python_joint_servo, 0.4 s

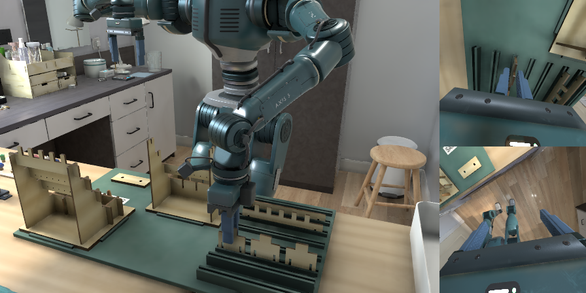R joints 88 59 -72 138 -79 102 -100, 298 -199 312, 1 0 -100, 0 -100 0, 110. L joints 76 44 -104 60 93 -65 -58, 545 371 59, -1 0 -100, -97 -26 0, 16. Torso joints 481. Base. Camera 1035 727 487, -73 -57 -38, -61 79 -1
right.servo_j([1.535, 1.023, -1.258, 2.405, -1.378, 1.773, -1.744])
right.gripper.move(0.110)
left.servo_j([1.333, 0.762, -1.819, 1.044, 1.629, -1.133, -1.015])
left.gripper.move(0.016)
torso.move(0.481)
base.move(0.000, 0.000, 0.000)

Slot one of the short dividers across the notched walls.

left.servo_j([1.333, 0.762, -1.819, 1.043, 1.629, -1.133, -1.016])
left.gripper.move(0.000)
